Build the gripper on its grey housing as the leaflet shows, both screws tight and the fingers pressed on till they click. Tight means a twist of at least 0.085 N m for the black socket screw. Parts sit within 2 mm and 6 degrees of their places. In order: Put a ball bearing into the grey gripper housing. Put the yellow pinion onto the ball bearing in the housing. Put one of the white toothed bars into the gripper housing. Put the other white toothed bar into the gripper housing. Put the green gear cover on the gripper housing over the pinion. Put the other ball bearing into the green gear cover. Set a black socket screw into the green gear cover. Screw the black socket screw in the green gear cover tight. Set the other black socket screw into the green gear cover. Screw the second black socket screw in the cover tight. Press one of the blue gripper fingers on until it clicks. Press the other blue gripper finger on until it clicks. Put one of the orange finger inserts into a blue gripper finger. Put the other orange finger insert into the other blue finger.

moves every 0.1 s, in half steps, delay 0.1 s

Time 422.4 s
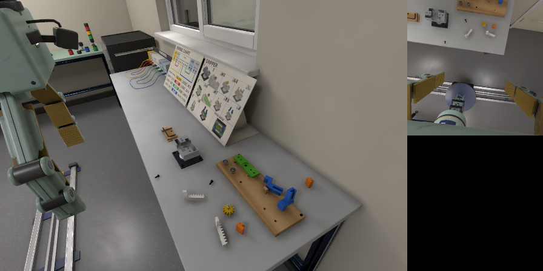C535 R441558314500600500545500411176e370380299

hold
B500503500
B500511500
B500522500
B500533500
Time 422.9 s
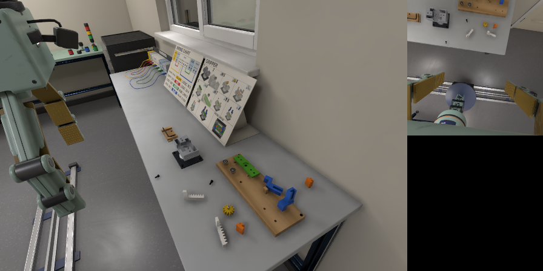C535 R439558318500600500545501411176e368380303

B500543500
B500551499
B500557499
B500561499
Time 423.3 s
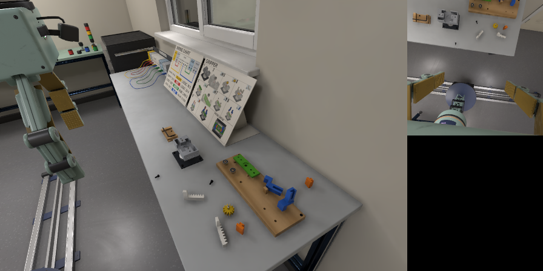C535 R430558336500600500545500411176e359380321

B500564500
B500564500
B500562499
B500558499
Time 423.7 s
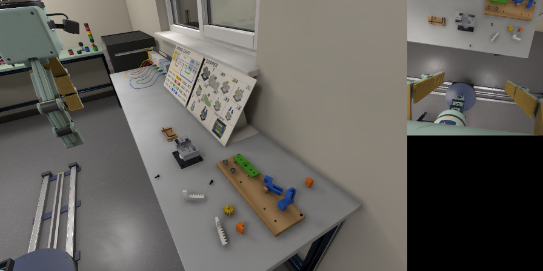C535 R417558360500600500545500411176e347380345

B500552499
B500545500
B500536500
B499526500
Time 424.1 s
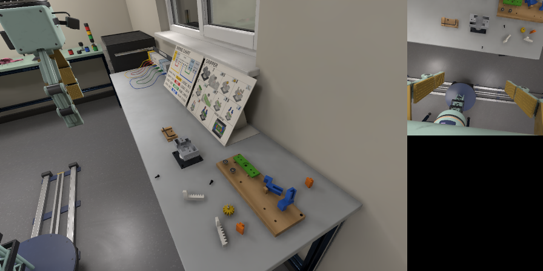C535 R408558379500600500545499411176e338380363

B499515500
hold
hold
hold
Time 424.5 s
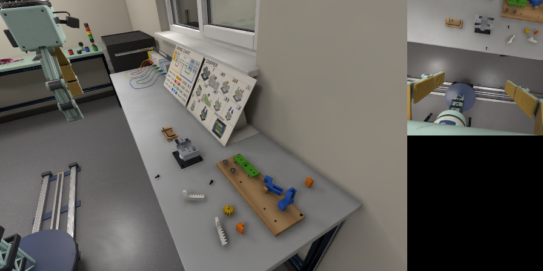C535 R407558380500600500545500411176e336380366

hold
hold
R510500500500498500500
R524504503500494500460
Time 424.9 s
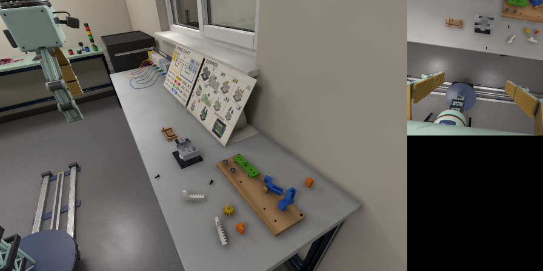C535 R407557380500600500545500411176e336380366

R552518505500488500460
R576534509500484500460
R594544510500482500460
R598548511500480498460
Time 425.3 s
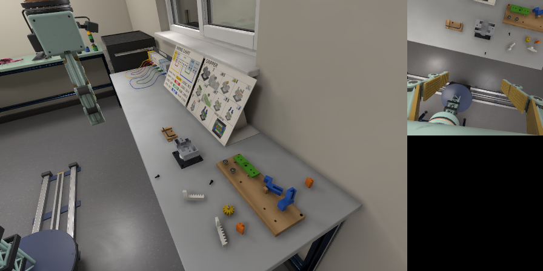C535 R424565382498600500556501417136e350387368

R600548510501478496460
R602550510501478496460
R600550510501478496460
R600548512499480494460
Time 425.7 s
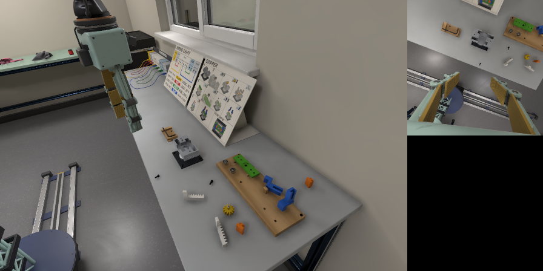C535 R443574384497600500568502426086e368401370

R600548512499480494460
R600548512501478494465
R602550510501478494500
R600550512501478494500
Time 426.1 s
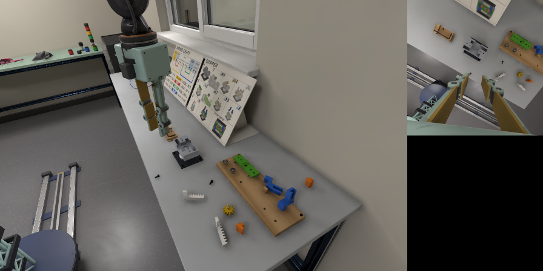C535 R464584386497600500578502438037e384416372

R600550512501478494500
R602550510501480494500
R602548510501480494500
R602550512501478494500
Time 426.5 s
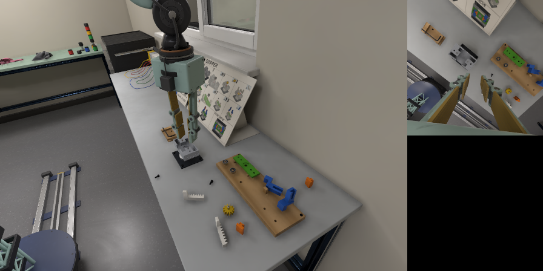C535 R485594388497600500587503451037e398434374

R600550512500478492500
R598550509500478492500
R588550509501482494500
R572550508501486494500
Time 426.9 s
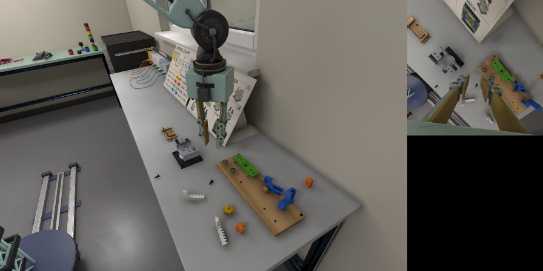C535 R505605390497600499594503465037e410455375

R546546506502492492500
R520540502502496492500
R506524499
R500514500
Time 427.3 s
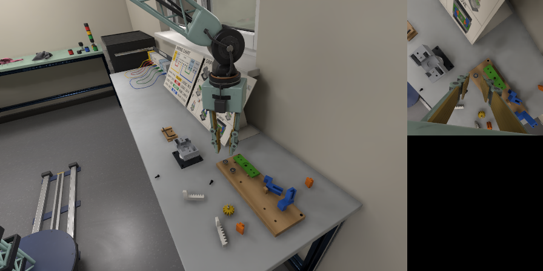C535 R511613391499600500595501469037e415464375

R500504500
hold
hold
hold
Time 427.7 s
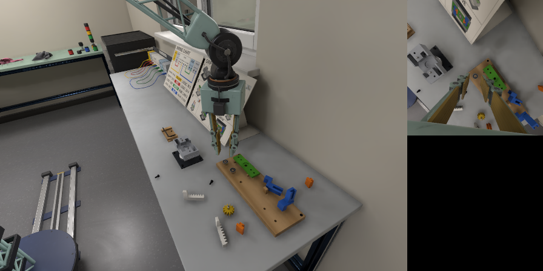C535 R511614391500600500595500469037e414463375

hold
hold
R502500498
hold
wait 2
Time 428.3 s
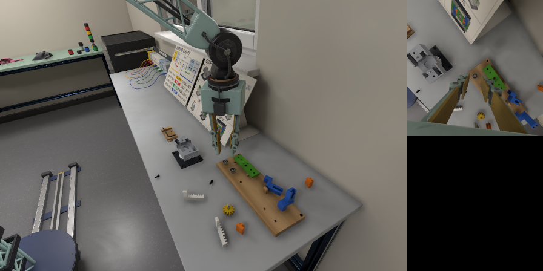C535 R512614391500600500595500469037e414464375

R498508500500500500492
R498520500
R498534500
R498542498
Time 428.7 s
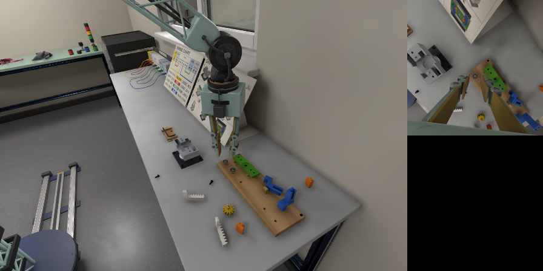C535 R511617391500600500595500469029e415466375

R500538498
R500528500
R500518500
R500512500
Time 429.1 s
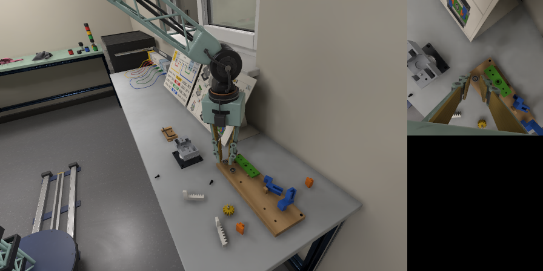C535 R511624391500600500595500469029e417470375

hold
hold
R498498500498500500484
hold
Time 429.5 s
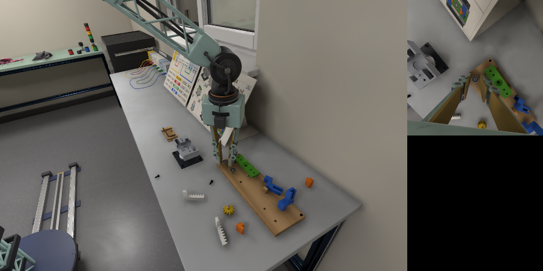C535 R511625390500600500595500469028e417470376

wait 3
R500500500500500500492
hold
hold
R500494500
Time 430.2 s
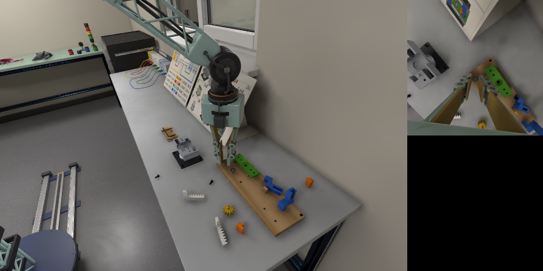C535 R511624391500600499595500469020e417470376

R500486500
R500468500
R500454502
R490440506502494502500
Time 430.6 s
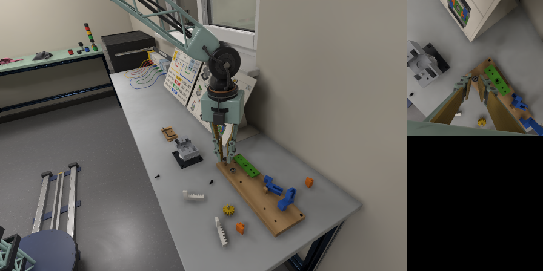C535 R511619391501600499595499469020e415466376

R477436511500486502500
R452454522500472502500
R429476535500458502500
R415494543500450502500
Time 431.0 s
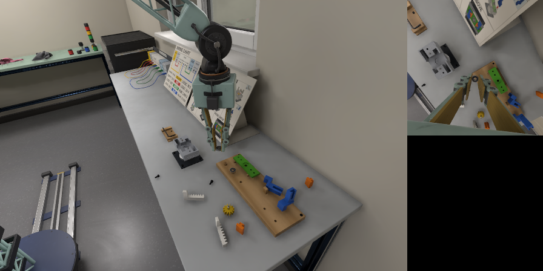C535 R499609396501600500600499493020e409453378

R408498545499446504500
R406500545499446504500
R410502546499446504500
R422506538499454504500
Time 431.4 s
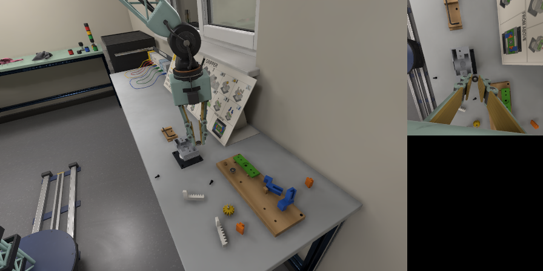C535 R483609405502600499596498528020e400440385

R438514531501462506500
R463524518501478506500
R484528507501492504500
R498524502502498502500
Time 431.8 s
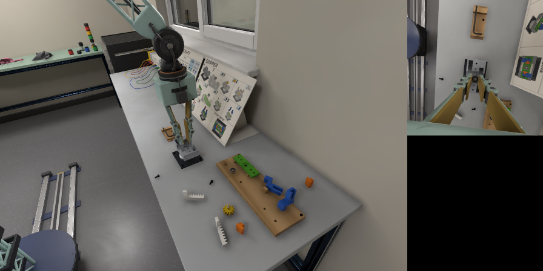C535 R473614409500600499589500545020e399440389

R500512500
hold
hold
hold
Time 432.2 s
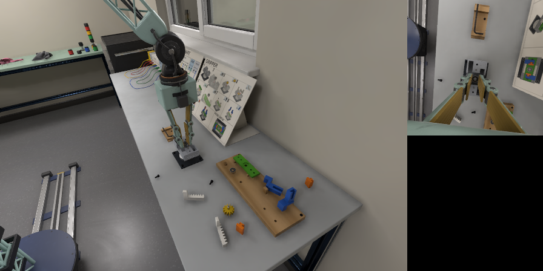C535 R473615409500600500589500545020e399441389

hold
R500504500
R500508500
R500512498
R500512498
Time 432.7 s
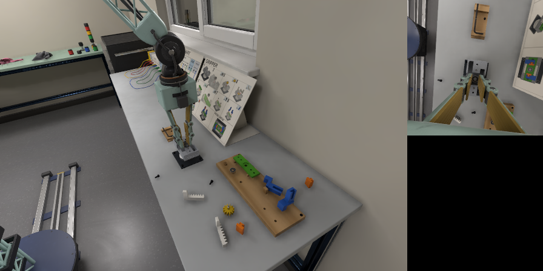C535 R473616409500600500589500545020e400442389

R500512500
R500512500
R500510500
R500506500
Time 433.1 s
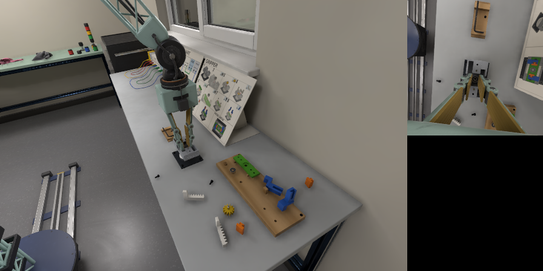C535 R473619409500600500589500545020e401443389

R500504500
R500500500
hold
hold
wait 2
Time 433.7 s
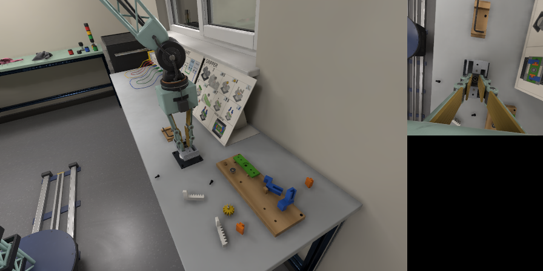C535 R473619409500600500589500545020e401443389

hold
R500500498500500500510
R500500498500500500506
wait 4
R500496500
R500490500
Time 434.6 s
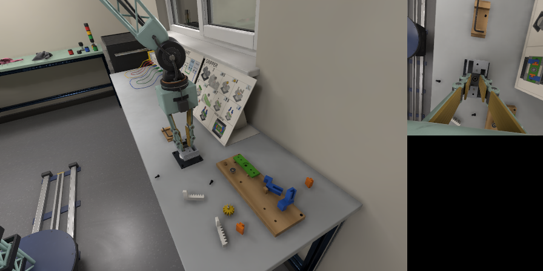C535 R474619409500600500589500545027e401443389

R502478498
R506468493500504502500
R516468475500510502503
R530478449500520500500
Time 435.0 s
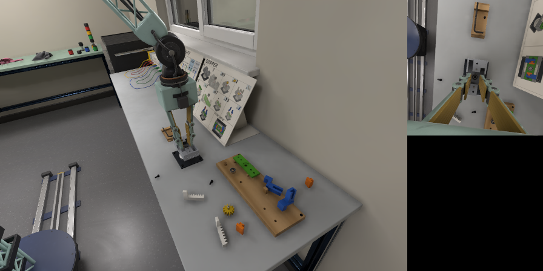C535 R474613408500600500590500543027e399440387

R543490426500526500500
R550496413500530500500
R553500407500534500500
R553500409500534500500
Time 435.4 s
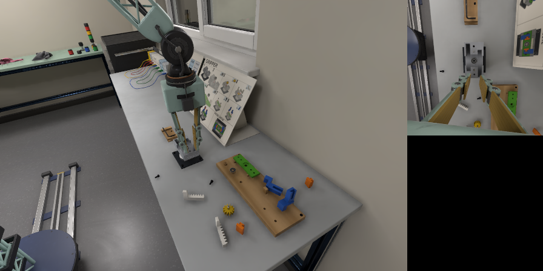C535 R483611392499600500597501525030e404443375

R553500409498534498500
R553502407498534498500
R553500407498534498500
R555502408498534498500
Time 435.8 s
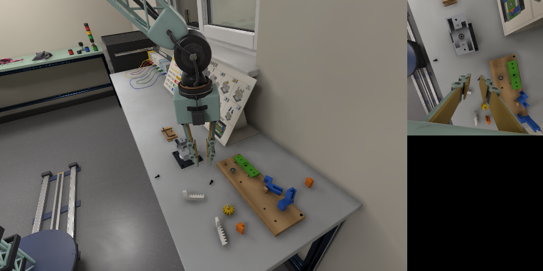C535 R494611372499600501600501499030e409449362

R553500409498534498500
R551500409497534497500
R549508417497530497500
R542512431498524498500
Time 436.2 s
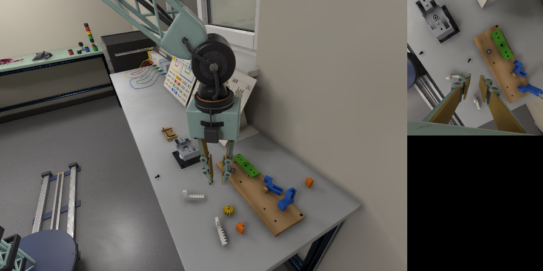C535 R506611353499600501597501474030e413456351

R527524453498518498500
R513528478
R503528495
R502518498
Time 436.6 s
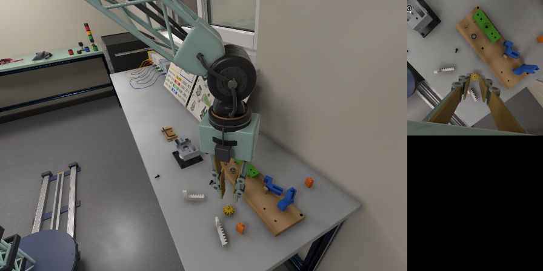C535 R510617344499600501593501464030e416463347

R500508500
hold
hold
hold
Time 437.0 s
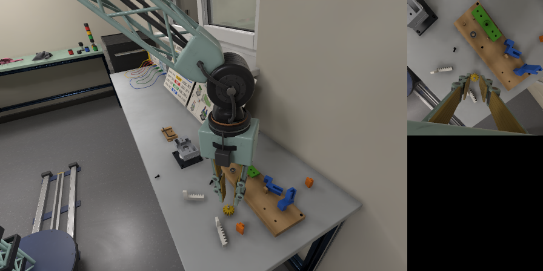C535 R511618344500600500593500465030e416463347

hold
hold
R500500502
hold
hold
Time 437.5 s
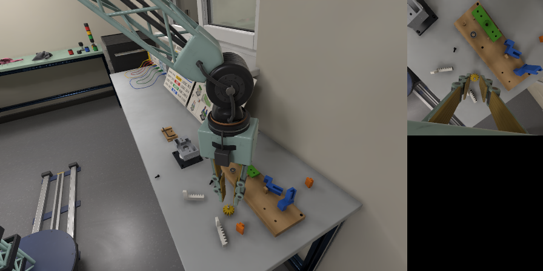C535 R510618344500600500593500465030e416463347

hold
R500506500500500500490
R498514500
R498526500
R500534500
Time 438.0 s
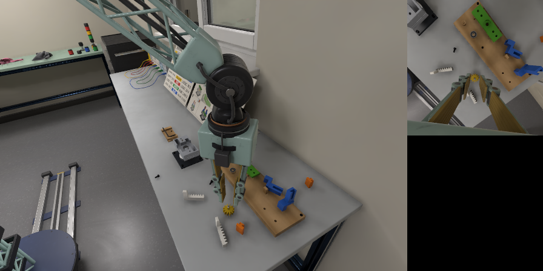C535 R510620344500600500594500465023e416464347

R500532500500502498500
R500526500
R500512500
R500510500
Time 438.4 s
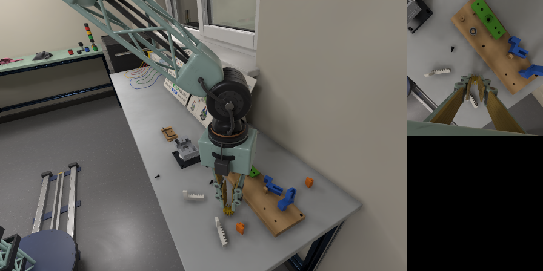C535 R510626344500600500593500464020e418468347

hold
hold
hold
R500500500500500500480
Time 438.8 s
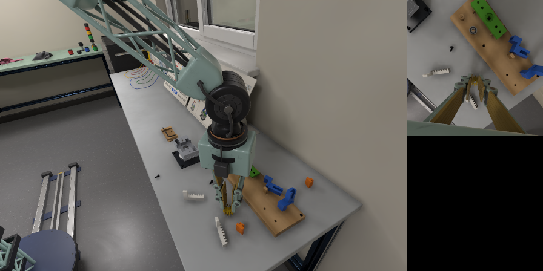C535 R510627344501600500593500464020e418468347

hold
hold
hold
hold
hold
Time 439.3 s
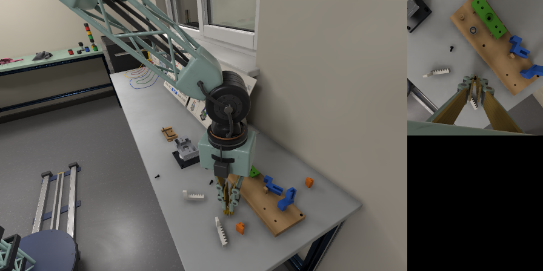C535 R510627344500600500593500464006e418468347

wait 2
R500492500
R500484500
R500464500
R500448500
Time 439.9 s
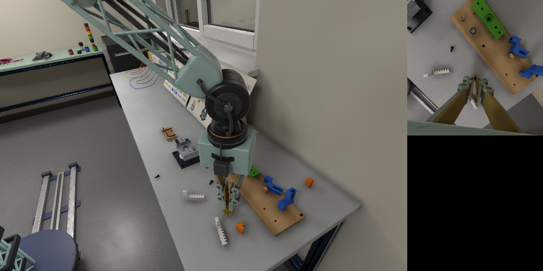C535 R510624344501600500593499464006e417465347

R500424502500500502500
R497414505500502502500
R487422524500508502500
R475446548500514502500
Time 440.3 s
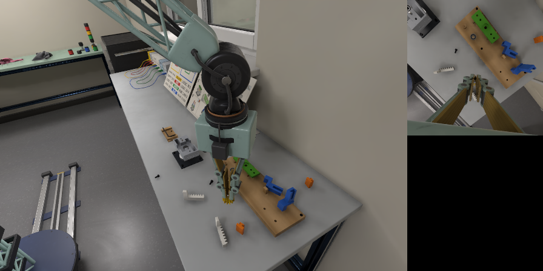C535 R510608345501600500593499462006e412454348

R461476573499522504500
R452492590499528504500
R448500595500530502500
R448498597502530502500
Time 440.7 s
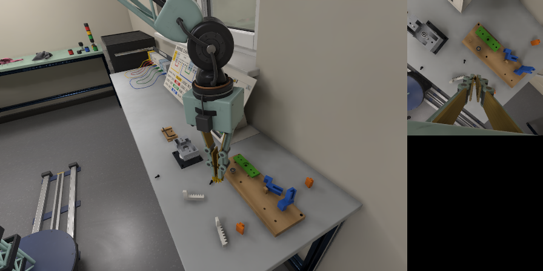C535 R500604364501600499583498444006e407445359

R448498595502530502500
R448500595502530502500
R446500595502530502500
R448500597503530503500
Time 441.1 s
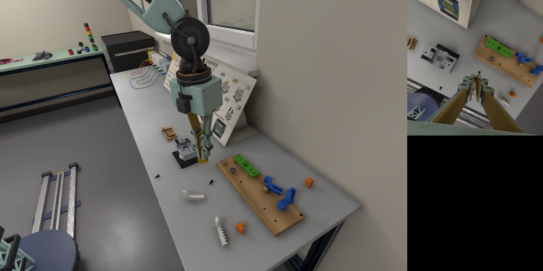C535 R490604382501600499570498429006e402439372

R448498597503530503500
R449502593502530502500
R455506584502526502500
R462512571502522502500
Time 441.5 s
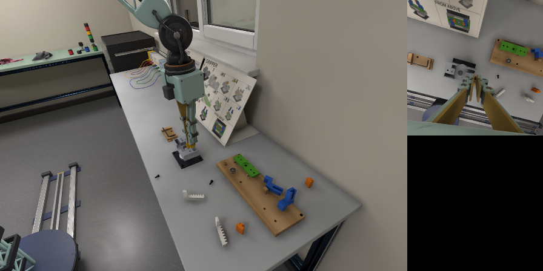C535 R478604404501600499551498414006e397435385

R476522546503514503500
R489528520
R499524504
R500514500502500500500
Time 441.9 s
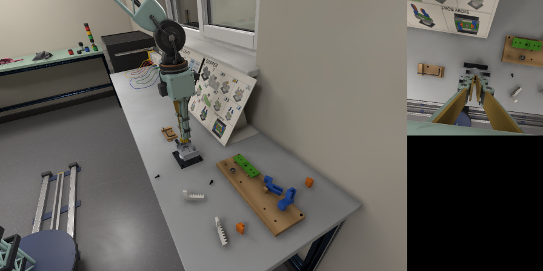C535 R475608410500600499545499411006e398438389

hold
hold
hold
hold
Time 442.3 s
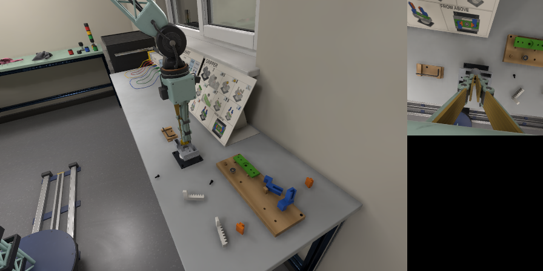C535 R475609410500600500545500411006e398438389

hold
R500502500
R500506498502500500500
R500510498
R500512498
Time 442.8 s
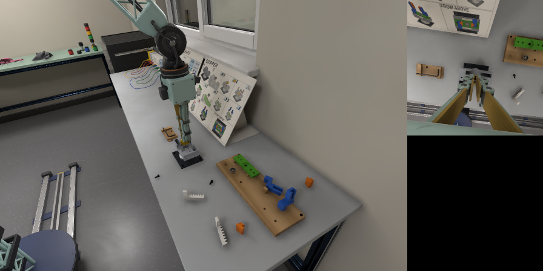C535 R475610410500600500545500411006e398439388

R500512500502500500500
R500510500
R500510500
R500510500
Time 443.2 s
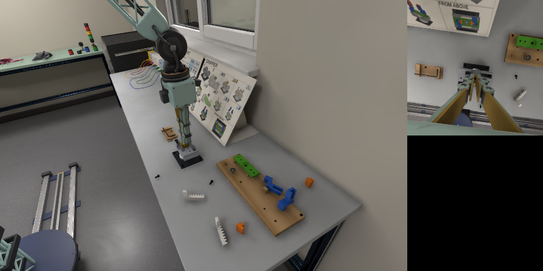C535 R475613410499600501545502411006e400441388

R500512500
R500510500
R500510500
hold
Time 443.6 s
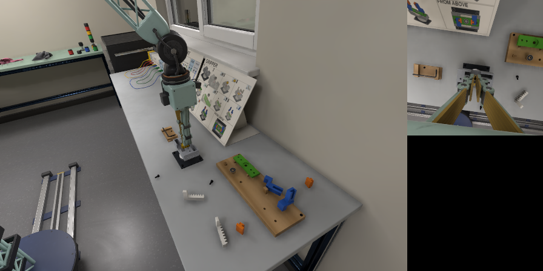C535 R475615410499600501545502411006e400442388

R500504500
hold
hold
R500500500
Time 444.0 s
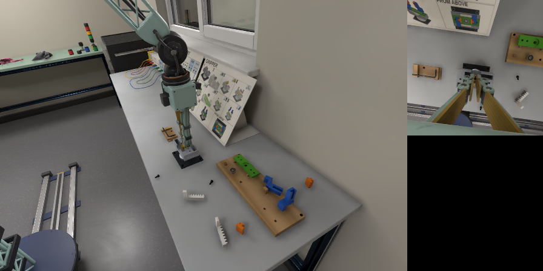C535 R475615410499600501545502411006e400442388

hold
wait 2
R500500500500500500510
R500500500500500500509
hold
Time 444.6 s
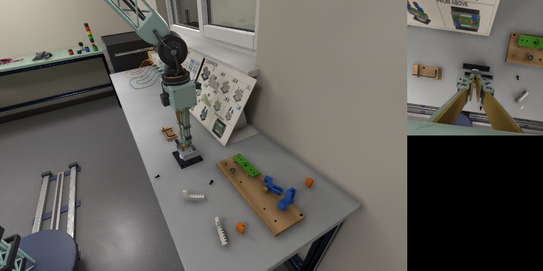C535 R475615410499600501545501411008e400442388

hold
R500498500
R500494500
R501486496500502500500
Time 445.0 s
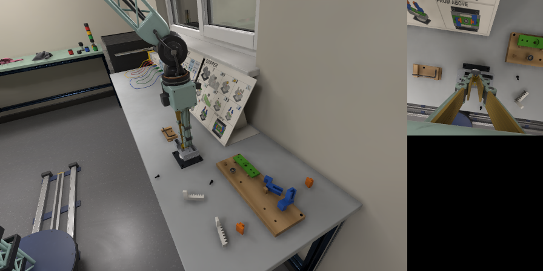C535 R475615410499600501545501411015e400441388

R501476486500504500500
R501472469500510500515
R501478441500518500500
R502490415500526500500
